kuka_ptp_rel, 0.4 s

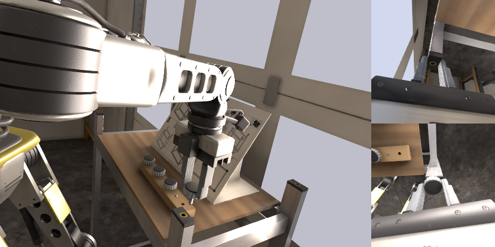R joints 91 29 -96 92 -89 84 -162, 468 -105 153, 0 0 -100, 70 -72 -1, 37. L joints 90 70 -115 54 -101 79 -67, 367 678 97, -25 37 -90, -83 -56 0, 25. Torso joints 396. Base. Camera 439 -551 421, -1 95 -30, 99 6 14

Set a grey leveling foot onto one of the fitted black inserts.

R: PTP_REL {A1 0.00, A2 0.20, A3 -0.01, A4 0.26, A5 -0.04, A6 -0.04, A7 0.06}
R: GRIP(0.3)
L: PTP_REL {A1 0.21, A2 0.10, A3 -0.07, A4 0.47, A5 -0.48, A6 0.21, A7 0.57}
L: GRIP(45.7)
SET_base({forward 0.1, left -0.2, turn_left -0.05})
